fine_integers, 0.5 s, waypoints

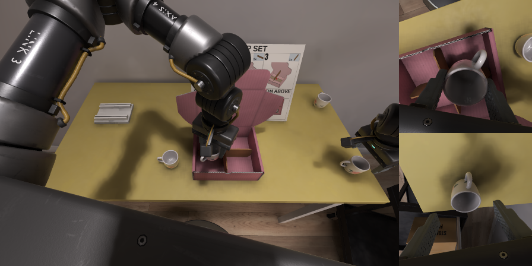R 471 -446 105, 14 -35 -93, 93 38 0, 80. L 378 33 134, 0 0 -100, 31 95 0, 54. Base. Camera 121 16 583, 56 12 -82, 22 -98 0
47140,-44560,10458,15627,23280,-3052,7981,37810,3333,13354,-4908,-31006,7,5438,0,0,0

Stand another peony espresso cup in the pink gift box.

47495,-45625,7774,15629,23281,-3045,7981,37770,3354,10325,-4879,-31014,-8,4847,-6,0,-2
